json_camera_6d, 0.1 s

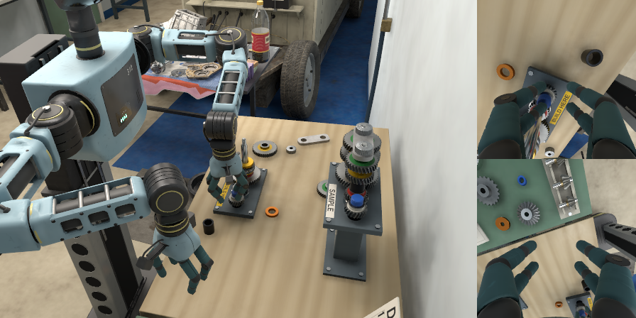R -111 226 815, 4 80 60, -84 -29 45, 57, tips 19 -36 131, 19 36 131, -19 37 131, -19 -37 131. L -27 94 1128, 6 79 61, -99 14 -8, 29, tips 18 22 131, 19 -23 131, -19 -23 130, -19 23 131. Base. Camera 828, -5 -80 -60
{"right": {"position": [-0.111, 0.226, 0.815], "rotation": [-0.538, 0.523, -0.661, -0.842, -0.294, 0.453], "gripper": 0.057, "thumb": [0.019, -0.036, 0.131], "index": [0.019, 0.036, 0.131], "middle": [-0.019, 0.037, 0.131], "ring": [-0.019, -0.037, 0.131]}, "left": {"position": [-0.027, 0.094, 1.128], "rotation": [0.145, 0.593, -0.792, -0.987, 0.137, -0.077], "gripper": 0.029, "thumb": [0.018, 0.022, 0.131], "index": [0.019, -0.023, 0.131], "middle": [-0.019, -0.023, 0.130], "ring": [-0.019, 0.023, 0.131]}, "base": [0.000, 0.000, 0.000]}

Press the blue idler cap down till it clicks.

{"right": {"position": [-0.111, 0.226, 0.814], "rotation": [-0.538, 0.522, -0.662, -0.842, -0.293, 0.453], "gripper": 0.057, "thumb": [0.019, -0.036, 0.131], "index": [0.019, 0.037, 0.131], "middle": [-0.019, 0.037, 0.131], "ring": [-0.019, -0.037, 0.131]}, "left": {"position": [-0.027, 0.094, 1.129], "rotation": [0.146, 0.587, -0.796, -0.988, 0.125, -0.089], "gripper": 0.029, "thumb": [0.018, 0.022, 0.131], "index": [0.019, -0.023, 0.131], "middle": [-0.019, -0.024, 0.133], "ring": [-0.019, 0.023, 0.131]}, "base": [0.000, 0.000, 0.000]}
